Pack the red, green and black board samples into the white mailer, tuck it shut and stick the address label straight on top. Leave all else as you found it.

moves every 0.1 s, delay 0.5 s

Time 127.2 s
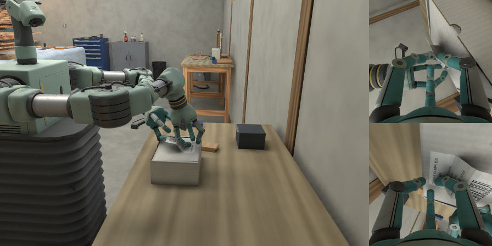C518 R506601502532593519416519552022t500480646i516509646m483510647e452550429 L486593502555527421468594510026t500526647i517490646m484491645e445565617

Ri511509504 L486498500t500503499m497498500
Ri512509504 L485498500t500503499
Ri512508505 L485498501t500503499
L485498501t500501499
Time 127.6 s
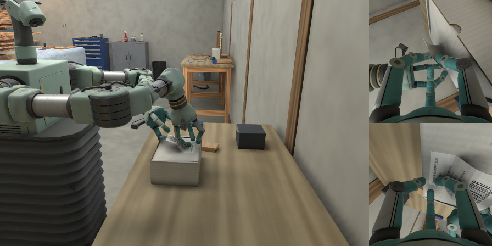C518 R506601502532593519416519552022t500480646i516509646m483510647e452550429 L486593502555527421468594510027t500519646i521488647m481489646e445565617

Ri513506505 L488499501t500501501
L491499499
Ri513506505 Lt500500501
L497499499
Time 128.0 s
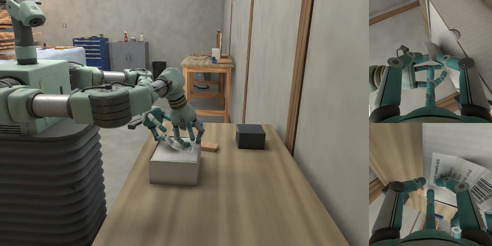C518 R506601502532593519417519552023t500480646i516512646m483510647e452550429 L482593502555527421469594510034t500523645i523487646m478487646e445566618

Ri513505505
hold
Lt500501500
hold
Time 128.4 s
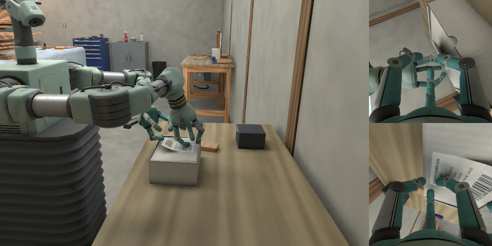C518 R506601502532593519417519552023t500480646i516511646m483510647e452550429 L479593503555527421469594510035t500524646i523487646m477487646e444567618

Ri514505504
L500500499
hold
hold
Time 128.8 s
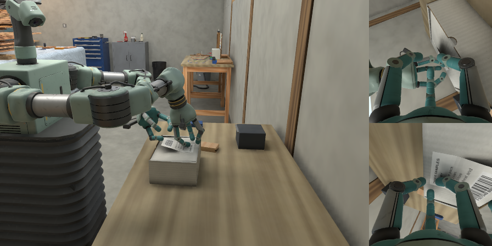C518 R506601502532593519416519552023t500480646i516511646m483510647e452550429 L479593503555527421469594510035t500524646i523487646m477487646e444567618

Ri514504505
hold
hold
L495495506501502500500e496489507
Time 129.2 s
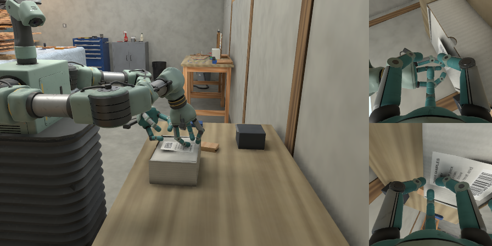C518 R506601502532593519416519552023t500480646i517511646m483510647e452550429 L479593503555527421468594510036t500525646i523487646m477487646e444567618

R498504498 L491492515502504501500e489480517
R492504499500501500500 L493486530505509502500e477461532
R484503500i515504505e500504499 L498483542507513503500e468446538
R477503501500502500500e498503494 L503480548508516503500
R473502501 L504479547507516503500
R471503501 L505479545506516503500
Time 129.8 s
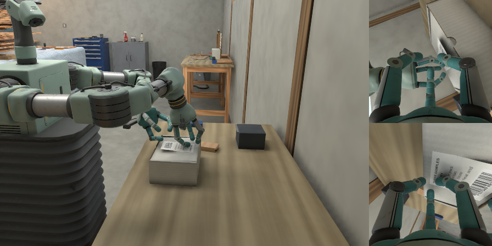C518 R506601502532593519416518552023t500480646i517510646m483510647e452550429 L478592504554528421469594511036t500525646i523487646m477487646e443565620

R470503501i514510505 L505479544506515503500
R470503501 L507478545507515502500e478431496
R471504501i514511505 L506479544507515502500e481452498
R473503501i513512504 L505482542507514503500e484472502
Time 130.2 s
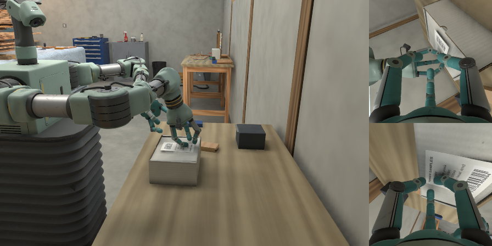C518 R502601502533593518417519553023t500480646i518505646m483510647e452550428 L478589515543535417468592522036t500525646i523487646m477487646e436553628

R475503500i513512504 L503486539507513503500e488487504
R477503496i512513504 L503488536507512503500e492496504
R479504489i511513504 L502489532507511503500e495499503
R485503481i511514504 L501491522
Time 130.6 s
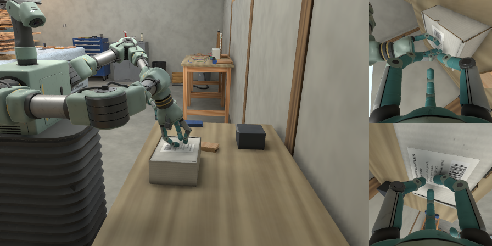C518 R493601503533592518418519553024t500480646i519505647m483510647e451549425 L480582531527541413471590534036t500525646i523487646m477487646e425526632

R493503476i511513504 L500494512
R507502477
R520502483
R531502488i515505504
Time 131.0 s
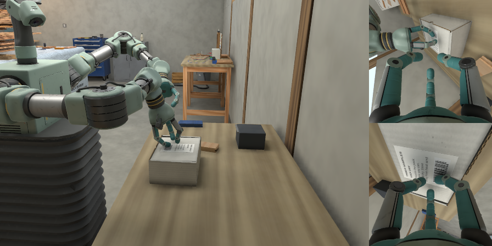C518 R486601503533592518418519553024t500480646i518508647m483510647e450549423 L481578543514548413474586543036t500525646i523487646m477487646e421523634

R538502491i515501504
R540503493i514498504 L500499499
R541504493i513496504
R539504494i512495504
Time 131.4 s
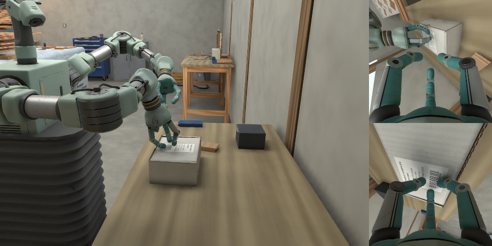C518 R486601497533593519417519553026t500480646i515519647m483510647e448549418 L481577546510550414474585547036t500525646i523487646m477487646e420523634

R535504494i511494503
R525504495i509496503
Ri510496503
Ri509496503
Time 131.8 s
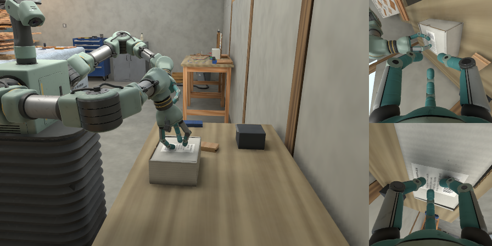C518 R498600495532593519417518553028t500480646i519519647m483510647e449549420 L481577546510550414474585547036t500525646i523487646m477487646e420523634

Ri509496503
hold
Ri508498503
R501502498t500496500i511501502m497502500 Lt500505500i503498500m497498500
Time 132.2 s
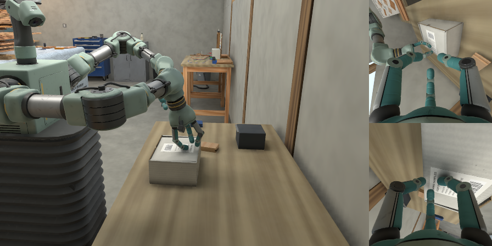C518 R506600494532593518417518553026t500480646i519513647m483510647e450550423 L481577546510550414474585547036t500525646i523487646m477487646e420523634

R501494498t500488500i520507502m490506500 L500497500t500513500i510494500m490494500
R500483497t500480500i530514500m483510500 L501496501t500521500i517490500m483490500e502504500
R497469492t500476500i539520498m478512500 L502493503t500525500i521488500m478487500e501505501
R493458486t500474500i542524493m476513500 L503491504t500526500i523487500m476486500e501506502
R488455474t500474500i526518495m476514500 L503489505t500523500i524486500m476486500e501505501
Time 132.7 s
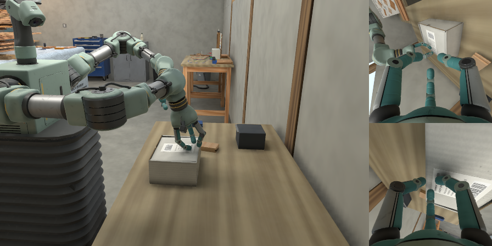C518 R507600494532593518417518553024t500480646i519508647m483510647e451550424 L481577546510550414474585547036t500525646i523487646m477487646e420523634

R483458461t500474500i512512500m476514500 L504487506t500527500i524486500m476486500e501504501
R479465451t500474500i507509503m476514500 L505486507t500520500i518490499m482490499e502504500
R477468446t500482499m484509499 L506486508t500511500i510494499e502503500
R476471444t500492500i501502502 L507486508t500503500e502503500
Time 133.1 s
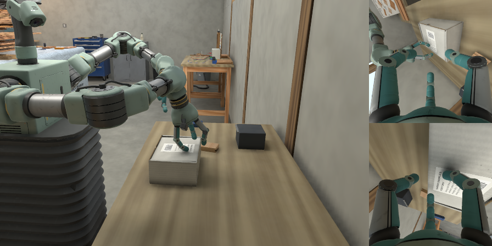C518 R507597494532593518417518553066t500461647i543519648m468519647e450548423 L481577547510550414474585547074t500546647i538478647m462478647e420524634

R476471444t500498500 L506487508e502503500
R476472444 L505487507e503504500
R477472446 L504489506e503504500
R479476453 L503491505e503505500
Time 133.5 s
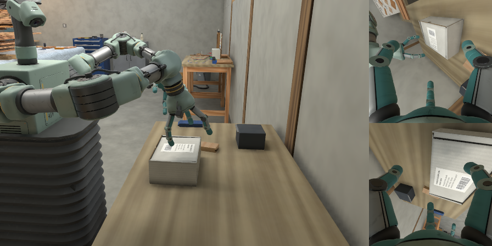C518 R503583482533593518418519553142t500422647i571541645m433539648e444539411 L483573549510550414474585547142t500581647i569460647m431460647e419525635

R483481462 L502493504e504505499
R489488476
R494493487 L501496501
L500498500
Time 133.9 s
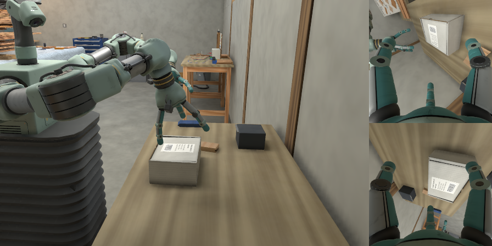C518 R496575465533593518418519553142t500418647i571541647m429541647e433535397 L485569552510550414474585547142t500582647i571459647m429459646e419526636

hold
hold
hold
hold
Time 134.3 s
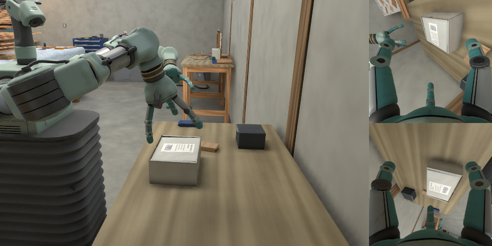C518 R491569453533593519417519553142t500418647i571541647m429541647e427533391 L486567553510550414474585547142t500582647i571459647m429459646e419527636

hold
L498498500
hold
hold
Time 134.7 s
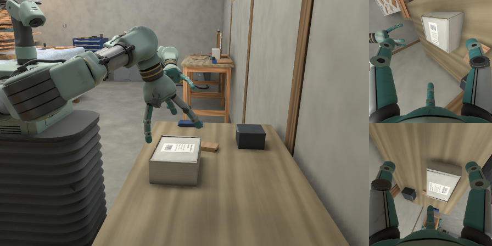C518 R491569453533593518417519553142t500418647i571541647m429541647e427533391 L487567553510550414474585547142t500582647i571459647m429459646e419527636

hold
hold
hold
hold
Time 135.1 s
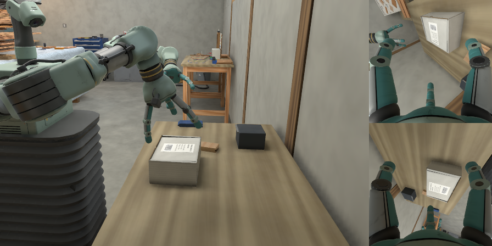C518 R491569453533593518417519553142t500418647i571541647m429541647e427533391 L487567553510550414474585547142t500582647i571459647m429459646e419527636

hold
hold
hold
hold
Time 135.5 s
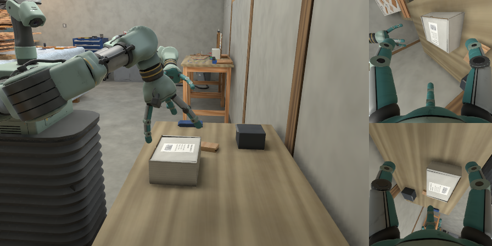C518 R491569453533593518417519553142t500418647i571541647m429541647e427533391 L487567553510550414474585547142t500582647i571459647m429459646e419527636

done
